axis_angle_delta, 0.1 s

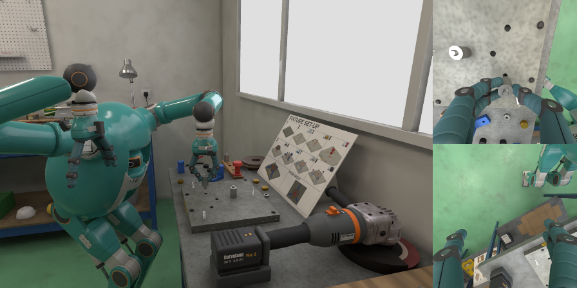R 257 -400 207, 0 0 -100, 0 100 0, 126, tips 0 -75 146, 12 74 147, -12 74 147. L 467 -97 89, 0 0 -100, -88 -47 0, 13, tips 0 19 144, 12 -11 146, -12 -12 146. Base. Camera 747 -957 455, -26 93 -26, 96 26 -1

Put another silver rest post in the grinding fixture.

left position: 0.0 0.0 -0.5; rotation: 0.28 -0.96 0.00 0.7; gripper: 0.0; thumb: 0.0 -2.2 -1.0; index: 0.0 1.8 -0.8; middle: 0.0 1.7 -0.8
base: 0.0 0.0 0.0
